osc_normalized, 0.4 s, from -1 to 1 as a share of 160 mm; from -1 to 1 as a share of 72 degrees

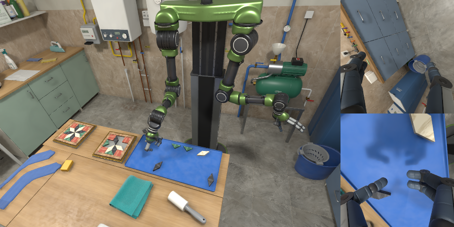R 487 -230 903, 1 -1 -100, -94 33 -1, 37, tips 0 -28 130, 12 26 131, -12 27 131. L 156 585 952, 17 68 -71, -48 -58 -66, 126, tips 0 75 145, 12 -74 147, -12 -74 147. Base. Camera 1182 211 1874, -70 -30 -65, -32 94 -9

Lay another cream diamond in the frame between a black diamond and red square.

[-0.160, 0.677, 0.001, -0.003, 0.000, 0.255, 0.41, 0.000, 0.000, 0.000, 0.000, 0.000, 0.000, 0.000, 0.000, 0.000, 0.000, 0.002, -0.001, 0.000, 0.000, 0.000, -1.00, 0.000, 0.000, 0.000, 0.000, 0.000, 0.000, 0.000, 0.000, 0.000, 0.000, 0.000, 0.000]
